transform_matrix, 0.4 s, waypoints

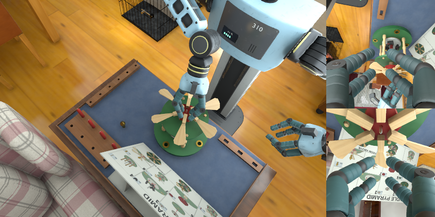R 456 40 266, 48 25 -84, -48 88 -1, 16, tips 19 -16 131, 19 16 131, -19 16 131, -19 -15 131. L 330 288 266, 6 -62 -78, 99 15 -5, 17, tips 18 16 131, 19 -16 131, -19 -15 131, -19 16 131. Base. Camera 727 169 884, -34 -28 -90, -68 73 3
right matrix: -0.733 -0.481 0.480 0.456 -0.411 0.877 0.250 0.040 -0.541 -0.014 -0.841 0.266; gripper: 0.016; thumb: 0.019 -0.016 0.131; index: 0.019 0.016 0.131; middle: -0.019 0.016 0.131; ring: -0.019 -0.015 0.131
left matrix: -0.153 0.987 0.056 0.330 0.771 0.155 -0.618 0.288 -0.618 -0.051 -0.784 0.266; gripper: 0.017; thumb: 0.018 0.016 0.131; index: 0.019 -0.016 0.131; middle: -0.019 -0.015 0.131; ring: -0.019 0.016 0.131
base: 0.000 0.000 0.000

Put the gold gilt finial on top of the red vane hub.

right matrix: -0.710 -0.547 0.444 0.482 -0.477 0.837 0.268 -0.003 -0.518 -0.022 -0.855 0.286; gripper: 0.044; thumb: 0.019 -0.030 0.131; index: 0.019 0.030 0.131; middle: -0.019 0.030 0.131; ring: -0.019 -0.029 0.132
left matrix: -0.152 0.987 0.057 0.330 0.771 0.155 -0.617 0.287 -0.618 -0.050 -0.785 0.266; gripper: 0.016; thumb: 0.018 0.017 0.131; middle: -0.019 -0.016 0.131
